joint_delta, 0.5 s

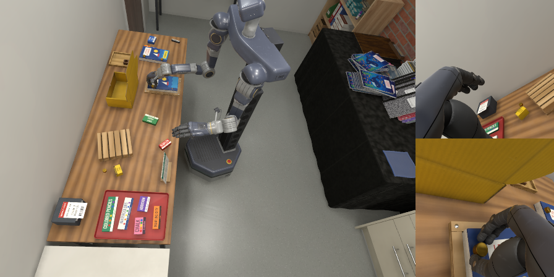R joints 40 9 -41 90 -24 -76 57, 467 -316 53, -1 1 -100, 59 -81 -1, 24, tips 20 29 124, 23 66 125, 6 70 125, -10 43 56, -22 42 51. L joints 29 9 17 127 54 -85 -39, 438 299 330, 56 -14 -82, -79 20 -57, 96, tips 15 12 123, 21 -106 124, 4 -106 125, -13 -107 122, -28 -104 102. Torso joints 666. Base. Camera 673 878 1322, -29 -45 -85, -93 34 14

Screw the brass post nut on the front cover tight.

R568444530540605631205498t500501500i501498500m500496499r500500500l500500500 L500500500500499500500500 B500500500
